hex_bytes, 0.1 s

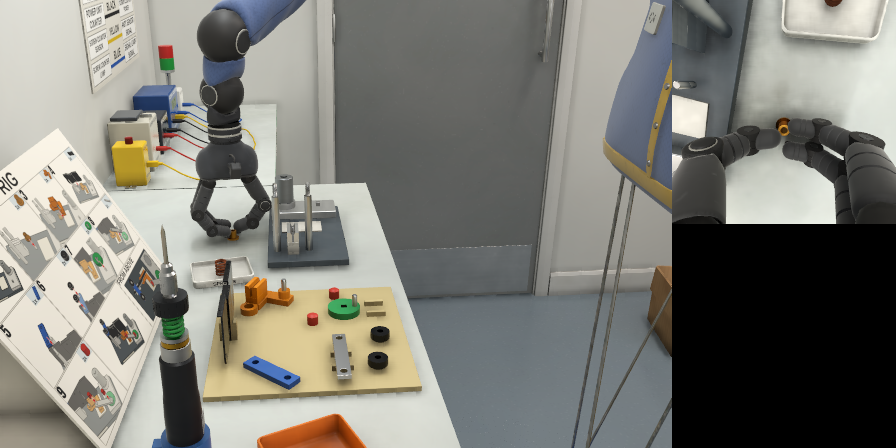R -201 504 1206, 0 100 -1, -96 0 -28, 4, tips 0 -15 159, 15 14 160, -15 9 159. Camera 520, 0 38 93, 100 1 0

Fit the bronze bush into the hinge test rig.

84C76376D800800800FFF800800800800800800800800800
